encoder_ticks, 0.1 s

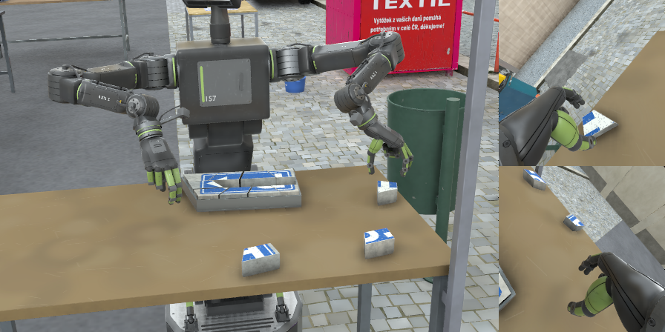R joints 98 51 -100 102 72 -55 39, 551 -193 101, -1 -1 -100, 94 33 -1, 66, tips 15 6 125, 24 87 126, 7 87 126, -10 40 66, -21 40 59. L joints 113 55 -123 103 67 -92 119, 493 392 86, -1 1 -100, -31 -95 0, 66, tips 15 -6 124, 23 -87 125, 6 -87 125, -10 -40 66, -21 -39 60. Torso joints 386. Base. Camera 1963 -162 705, -93 11 -36, 14 99 -3
3163,2625,910,3205,2866,1422,2491,66,15,6,125,24,87,126,7,87,126,-10,40,66,-21,40,59,3333,2679,650,3217,2805,1006,3398,66,15,-6,124,23,-87,125,6,-87,125,-10,-40,66,-21,-39,60,386,0,0,2048

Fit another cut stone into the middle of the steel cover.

3163,2625,910,3204,2866,1422,2491,66,15,6,125,24,87,126,7,87,126,-10,40,66,-22,40,59,3314,2675,647,3211,2796,1018,3409,66,15,-6,124,23,-87,125,7,-87,125,-10,-40,66,-21,-39,59,386,0,0,2048
